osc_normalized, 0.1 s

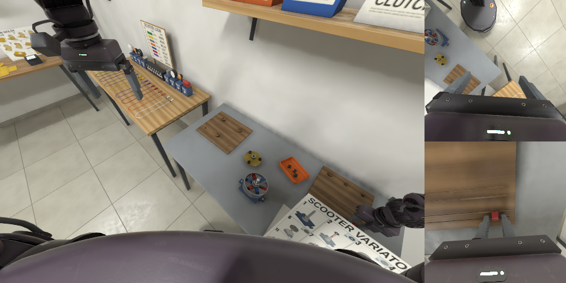R 256 -626 40, 0 -1 -100, -67 -74 1, 26. L 451 278 530, 0 0 -100, 0 100 0, 110. Base. Camera 130 1 756, 61 3 -79, 5 -100 0

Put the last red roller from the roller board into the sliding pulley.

[0.000, 0.000, 0.000, 0.000, 0.000, 0.000, 0.52, 0.000, 0.000, 0.000, 0.000, 0.000, 0.000, -1.00, 0.000, 0.000, 0.000]
